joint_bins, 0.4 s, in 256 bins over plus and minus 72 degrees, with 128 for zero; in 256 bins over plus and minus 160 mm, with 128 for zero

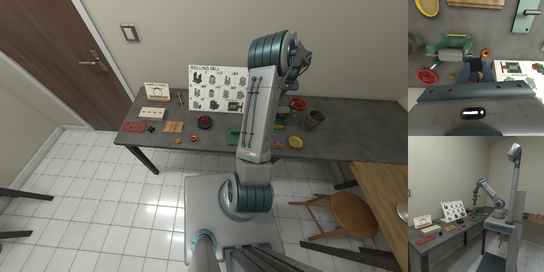R joints 6 43 -42 85 31 64 -52, 547 -306 1025, 0 1 -100, 4 100 1, 28. Torso joints 568. Base. Camera -7 144 1565, 53 -4 -85, -8 -100 0

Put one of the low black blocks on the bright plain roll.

132 133 127 122 131 129 135 0 128 128 128 128
